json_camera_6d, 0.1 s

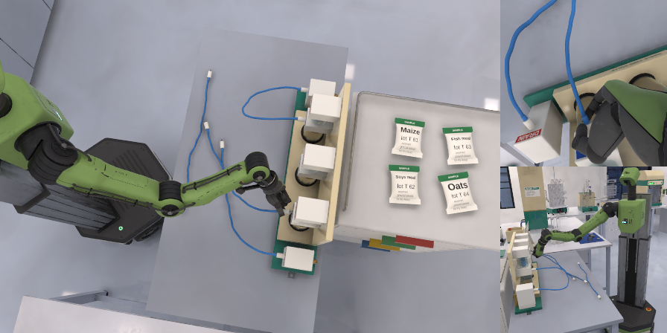R 113 157 1362, 50 86 11, 8 -17 98, 1, tips 21 35 105, 19 56 107, 7 45 63, -10 43 56. Base. Camera 1533, -1 -22 -97
{"arm": {"position": [0.113, 0.157, 1.362], "rotation": [-0.864, 0.478, 0.158, 0.084, -0.173, 0.981], "gripper": 0.001, "thumb": [0.021, 0.035, 0.105], "index": [0.019, 0.056, 0.107], "middle": [0.007, 0.045, 0.063], "ring": [-0.010, 0.043, 0.056]}, "base": [0.000, 0.000, 0.000]}

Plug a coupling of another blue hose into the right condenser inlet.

{"arm": {"position": [0.117, 0.158, 1.361], "rotation": [-0.866, 0.475, 0.155, 0.082, -0.171, 0.982], "gripper": 0.000, "thumb": [0.021, 0.054, 0.095], "index": [0.023, 0.035, 0.092], "middle": [0.007, 0.045, 0.063], "ring": [-0.010, 0.043, 0.056]}, "base": [0.000, 0.000, 0.000]}
